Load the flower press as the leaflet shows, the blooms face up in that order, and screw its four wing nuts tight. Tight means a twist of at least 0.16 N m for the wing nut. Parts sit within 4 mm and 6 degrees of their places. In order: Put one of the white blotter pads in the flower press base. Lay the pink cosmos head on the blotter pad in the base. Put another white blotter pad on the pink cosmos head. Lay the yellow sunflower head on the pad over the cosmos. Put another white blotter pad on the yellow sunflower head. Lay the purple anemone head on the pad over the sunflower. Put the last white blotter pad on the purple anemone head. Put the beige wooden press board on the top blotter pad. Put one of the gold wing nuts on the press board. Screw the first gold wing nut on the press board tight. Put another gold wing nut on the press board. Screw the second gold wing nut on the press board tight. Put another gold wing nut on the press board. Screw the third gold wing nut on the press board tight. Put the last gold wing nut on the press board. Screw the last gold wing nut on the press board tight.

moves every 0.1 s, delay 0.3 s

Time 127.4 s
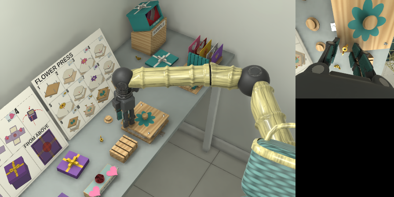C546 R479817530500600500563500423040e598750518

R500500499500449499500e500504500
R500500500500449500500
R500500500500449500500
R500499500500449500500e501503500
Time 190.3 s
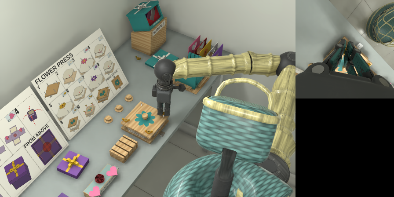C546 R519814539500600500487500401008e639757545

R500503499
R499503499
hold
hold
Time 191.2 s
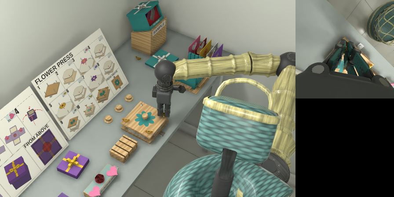C546 R519816539500600500481500402008e639757545

R499503499500551500500
R499503499500551500500e500502501
R499503499500551500500
R499503499500551500500
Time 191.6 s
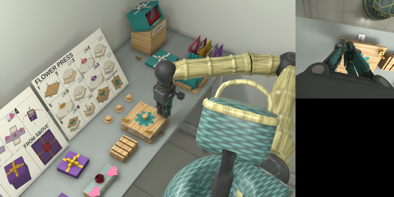C546 R519816539500600500421500438008e639757545

R499503499500551500500e499503500
R499503499500551500500
R499503499500551500500
R499503499500551500500e501501500
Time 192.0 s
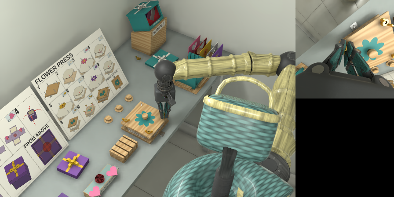C546 R519816539500600500400500500008e639756545

R499503499500551500500
R499503499500551500500
R499503499500551500500e500500500
R499503499500551500500
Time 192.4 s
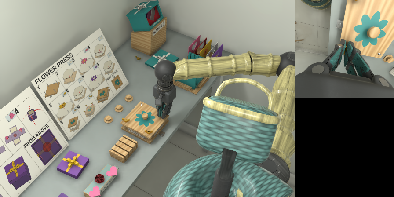C546 R519816539500600500427500568008e639757545

R499503499500551500500e500502500
R499503499500551500500
R499503499500551500500
R499503499500551500500e499501501
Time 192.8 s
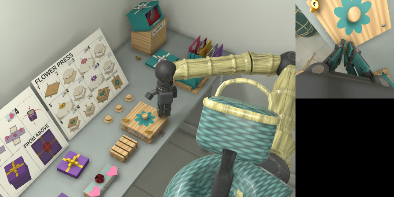C546 R519816539500600500494500600008e639756545

R499503499500551500500
R499503499500551500500
R499503499500551500500e500503500
R499503499500551500500
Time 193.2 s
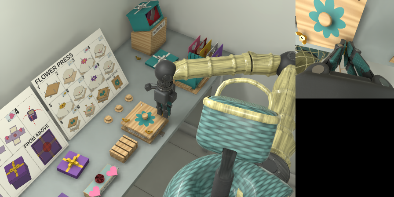C546 R519816539500600500564500577008e639756545

R499503499500551500500
R499504499500551500500e500500500
R499504499500551500500e500502500
R499504499500551500500e499502501
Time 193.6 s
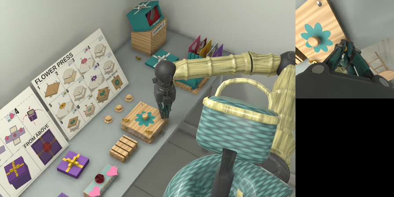C546 R519816539500600500599500512008e639756545

R499504499500551500500e499501500
R499504499500551500500e500499500
R499504499500546500500e500501500
R499504499500528500500e498502501
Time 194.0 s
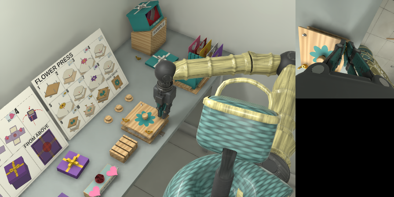C546 R519816539500600500580500441008e639756545

Re499502500
hold
hold
R499500500
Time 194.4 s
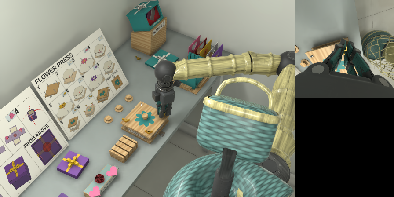C546 R519816539500600501539501408008e639755545

hold
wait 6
R499501500500500500532
R499502500500499500500
hold
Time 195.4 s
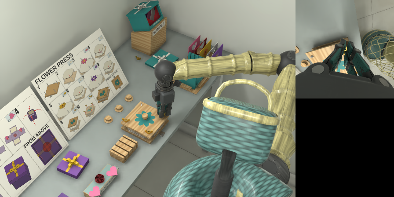C546 R519816539500600500539500408008e639755545

R499500500500495500500
R499499499500478500500
R500499499500460500500
R500500500500451500500e499503500
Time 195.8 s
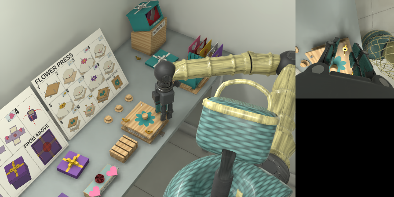C546 R519816539500600500540500408040e639755545

R500500500500449500500
R500500500500448500500
R500499499500449500500e499502500
R499499499500449500500
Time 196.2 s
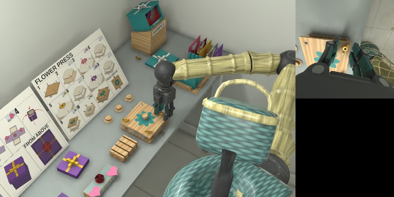C546 R519816539500600500579500439040e639755545

R499500500500449500500
R500500500500449500500e499503500
R500500499500449500500
R500500499500449500500
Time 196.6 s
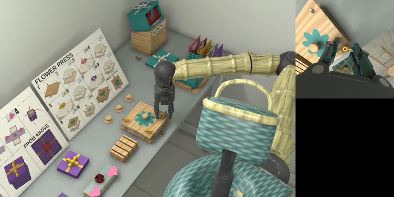C546 R519816539500600500599500512040e639756545

R500499500500449500500
R499500500500449500500e500501500
R499500500500449500500
R500500499500449499500e498504501
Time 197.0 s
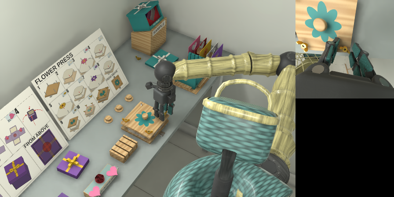C546 R519816539500600500563500578040e639756545

R500499499500449500500
R500500499500449500500
R500500500500449500500e499502500
R499499500500449500500
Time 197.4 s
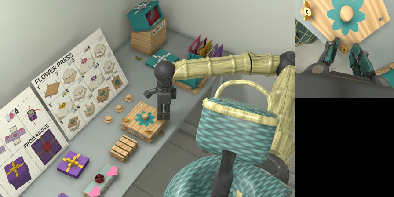C546 R519816539500600500492500600040e639757545

R500500500500449500500
R500500499500449500500e499502500
R500500499500449499500
R499500500500449499500
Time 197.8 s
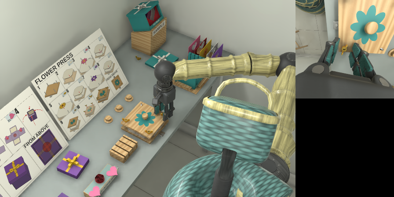C546 R519816539500600500425500566040e639757545

R499500500500449500500e499503500
R500499499499449500500
R501499499499449500500
R500499500500449500500
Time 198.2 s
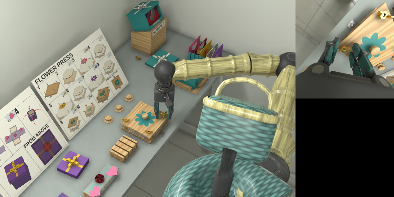C546 R519816539500600500401500486040e639758545

R499500500500449500500e500501500
R499500500500448500500
R500500500500453500500e500504501
R500499499500472500500
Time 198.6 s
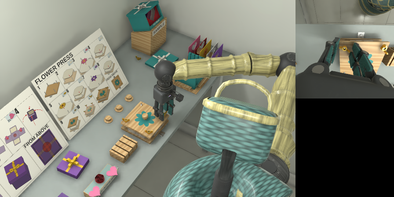C546 R519816539500600500439500421040e639757545

hold
hold
hold
hold
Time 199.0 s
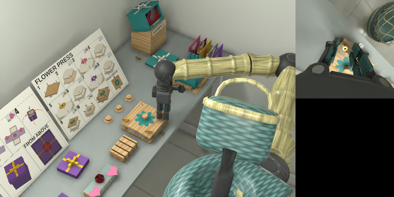C546 R519816539500600500488500401040e639758545

hold
hold
hold
R501499499500500500460
hold
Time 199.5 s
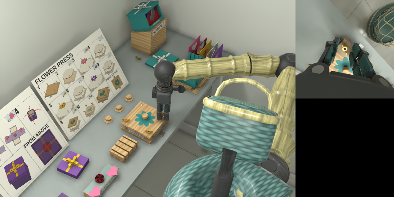C546 R519816539500600500488500401040e639758545

hold
hold
hold
hold
R499500499500505500500
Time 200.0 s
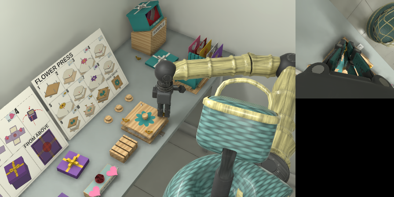C546 R519816539500600500488500401008e639758545

R499500499500523500500
R499500499500542500500
R500500499500550500500e500501499
R500500499500551500500
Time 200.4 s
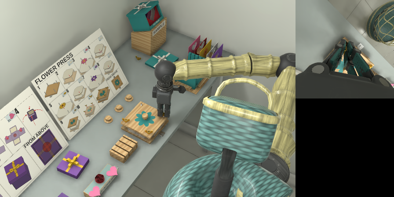C546 R519816539500600500481500402008e639758545

R500500499500552500500
R499500499500552500500e499499501
R499500499500551499500
R499500499500551500500
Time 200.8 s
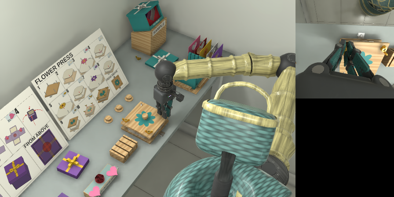C546 R519816539500600500420500440008e639758544

R499500499500552500500e500502500
R500500499500552500500
R500500499500551500500
R500500499500551500500e498501500
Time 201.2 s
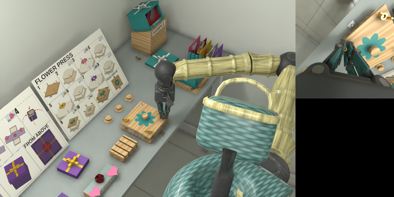C546 R519816539500600500401500513008e639757545

R499500499500551500500
R499500499500551500500
R499501499500551500500e499499500
R499501499500552500500
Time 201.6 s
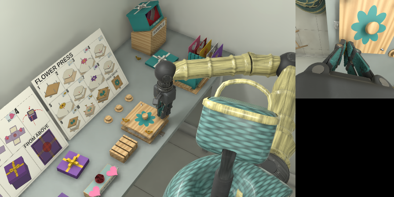C546 R519816539500600500438500579008e639757545

R500501499500552500500e498502500
R500501499500551500500
R500501499500551500500
R499501499500552499500e499499501
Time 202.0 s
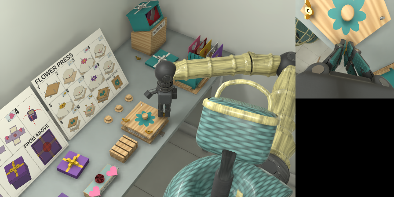C546 R519816539500600500510500599008e639756545

R499501499500552499500
R499501499500551500500e501500500
R500501499500551500500
R500501499500551500500e500501500
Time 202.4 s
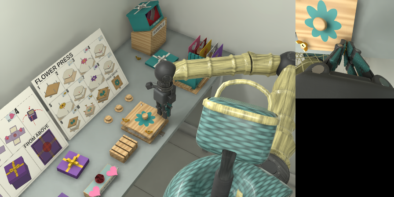C546 R519816539500600500577500564008e639756545

R500501499500551500500
R499501499500552500500
R499501499500552500500e500500500
R499501499500551500500
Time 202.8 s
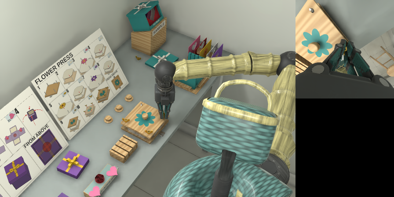C546 R519816539500600500600500493008e639756545

R500501499500551500500e501502500
R500501499500545500500
R500501499500526500500
hold
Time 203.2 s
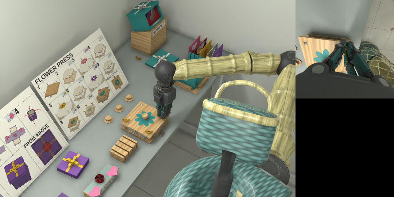C546 R519816539500600500567500426008e639755544

hold
R500500500500500500500
hold
hold
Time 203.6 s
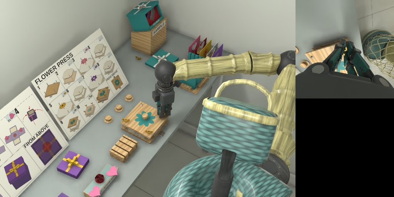C546 R519816539500600500539500408008e639755544

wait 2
R500500499500499500532
hold
R499501499500499500500
R499500500500495500500
R499500500500478499500
R500499500500459500500
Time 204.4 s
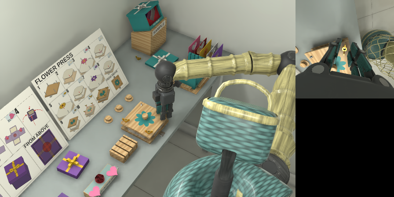C546 R519817539500600500540500408039e639755544

R500499499500451500500e500503500
R500500499500449500500
R500500500500449500500
R499499500500449500500
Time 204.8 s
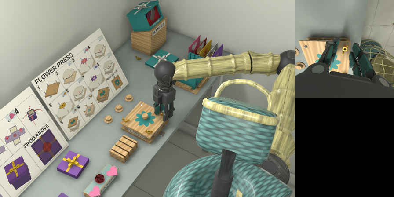C546 R519816539500600500580500439040e639755545

R500499499500449500500e501503500
R500500499500449500500
R500501500500449500500
R499500500500448500500e501500500
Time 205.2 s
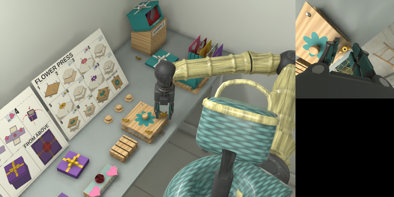C546 R519816539500600500600500502040e639755545

R499499500500449500500
R500499500500449500500e500503500
R500499499500449500500
R500501499500449500500
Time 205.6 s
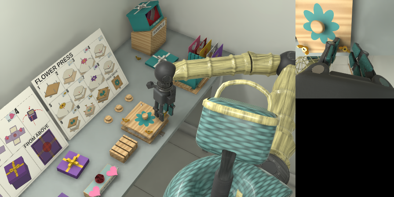C546 R519817539500600500570500571040e639756545

R499500500500449500500e500501500
R499499500500449500500
R500500500500449500500e500502500
R500500499500449500500
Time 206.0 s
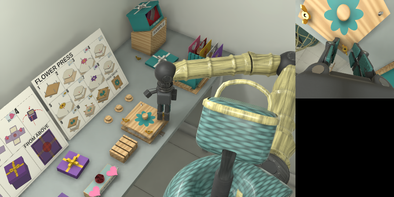C546 R519817539500600500501500600040e639756545

R500500499500449499500e498503501
R499499499500448499500
R499500500500448500500
R500500500500449500500e501502499
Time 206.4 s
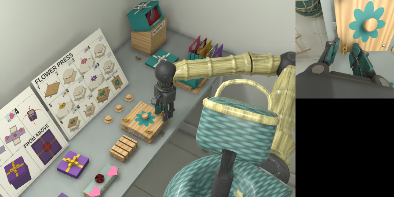C546 R519817539500600500432500573040e639756545

R500499499500449500500
R500499499499449500500
R499498500500449500500e500500501
R500500499500449500500
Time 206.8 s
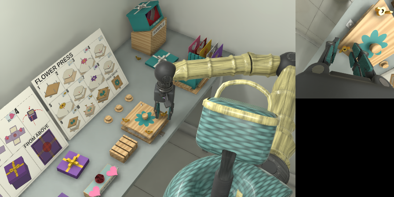C546 R519817539500600500400500504040e639757545

R500501500500449500500
R500501500500449500500e498504500
R499499500500449500500
R500500499500454500500
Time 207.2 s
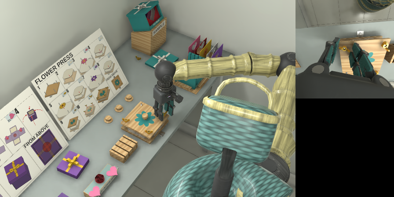C546 R519816539500600500425500434040e639757545

R500499499500473500500
R500500499500491500500
R499500500
hold
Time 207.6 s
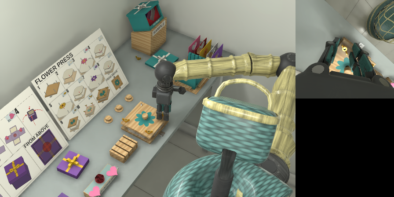C546 R519817539500600500485500401040e639758545

hold
R500499499500500500460
hold
R500500500
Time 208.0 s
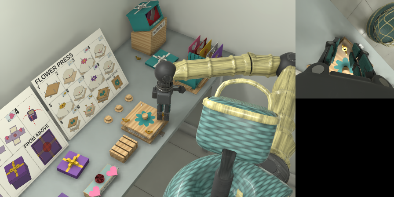C546 R519817539500600500488500401040e639757545

hold
hold
R499500499500514499500
R499500499500534499500e498502501
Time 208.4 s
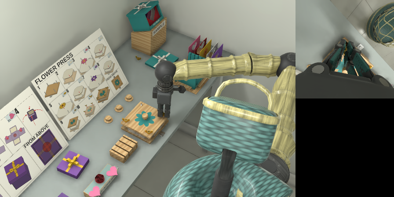C546 R519817539500600500488500401008e639757545

R499500499500547500500
R500500499500551500500
R500500499500552500500e499501500
R500500499500552500500
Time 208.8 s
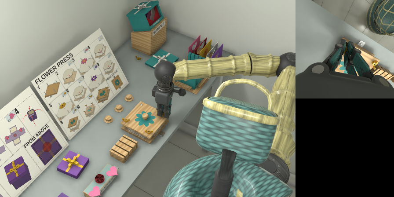C546 R519817539500600500457500410008e639758545

R499500499500551500500
R499500499500551500500
R499500499500551500500e499501500
R500500499500552500500
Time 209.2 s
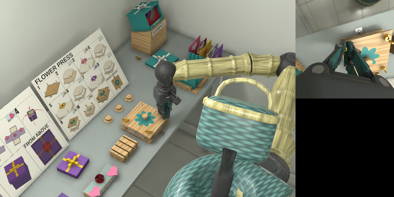C546 R519817539500600500403500475008e639757545

R500500499500552500500
R500500499500551500500e498501500
R499500499500551500500
R499500499500552500500
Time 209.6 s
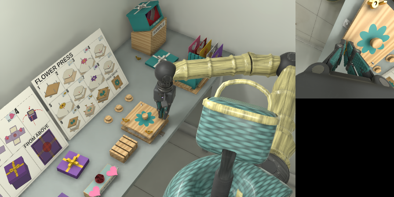C546 R519817539500600500409500541008e639757545

R499500499500551500500e500499500
R500500499500551500500
R500500499500552500500e499501500
R500500499500551499500
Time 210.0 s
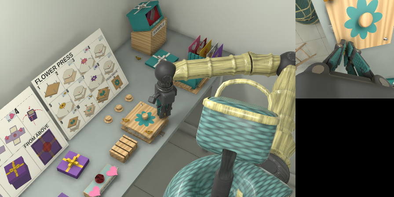C546 R519817539500600500463500593008e639756545

R500500499500551500500
R500500499500552500500e499502500
R500500499500551499500
R500500499500551500500
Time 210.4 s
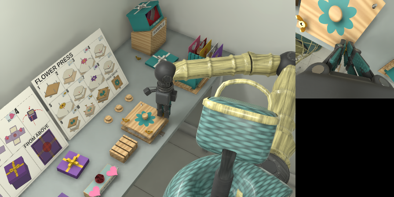C546 R519817539500600500538500593008e639756545

R499500499500552500500
R500500499500552499500e498501501
R500500499500551500500
R500500499500551500500
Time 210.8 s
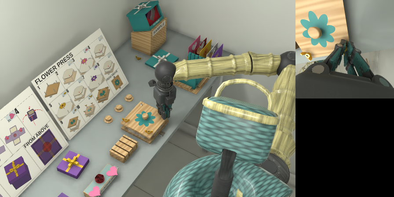C546 R519817539499600500592500540008e639756544

R500500499500551500500e498501500
R500500499500551500500
R500500499500552500500
R499500499500551500500e500498500
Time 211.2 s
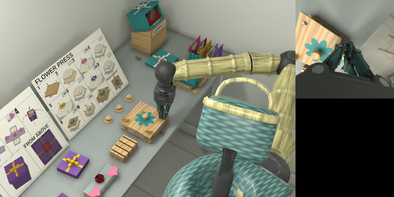C546 R519817539500600500594500465008e639755545

R499500499500536500500
R500500499500516500500
hold
hold
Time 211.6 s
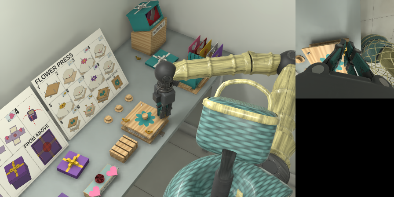C546 R519817539500600500546500411008e639755544

R500500499500499500532
hold
R499500500500498500500
R499500500500495500500
